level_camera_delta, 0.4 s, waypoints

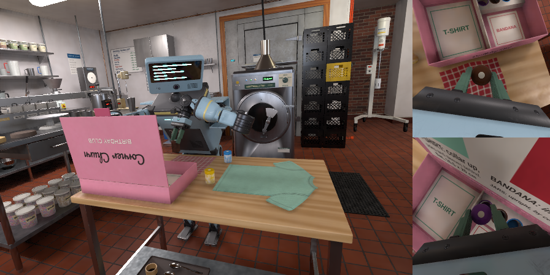R -383 323 918, 22 86 -45, -90 1 -43, 41. L -180 283 1142, -37 87 -34, -67 1 74, 41. Base. Camera 436, -2 24 97, 100 7 0

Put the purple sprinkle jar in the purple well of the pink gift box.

R501501494500500500489 L500500500500500500489
